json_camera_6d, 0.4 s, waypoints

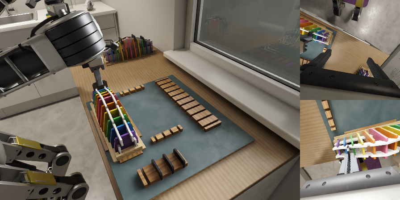R -201 -73 721, 5 78 62, 46 53 -71, 5. L -358 -276 767, 5 79 61, -64 -44 63, 110. Base. Camera 528, -5 -79 -61
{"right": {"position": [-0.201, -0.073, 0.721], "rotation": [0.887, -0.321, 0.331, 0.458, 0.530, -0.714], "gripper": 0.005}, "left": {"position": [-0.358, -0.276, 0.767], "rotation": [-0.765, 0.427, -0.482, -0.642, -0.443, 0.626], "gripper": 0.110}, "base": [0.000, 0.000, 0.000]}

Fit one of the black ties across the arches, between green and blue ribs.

{"right": {"position": [-0.200, -0.060, 0.731], "rotation": [0.887, -0.317, 0.334, 0.458, 0.527, -0.716], "gripper": 0.000}, "left": {"position": [-0.358, -0.276, 0.767], "rotation": [-0.765, 0.427, -0.482, -0.642, -0.443, 0.626], "gripper": 0.110}, "base": [0.000, 0.000, 0.000]}
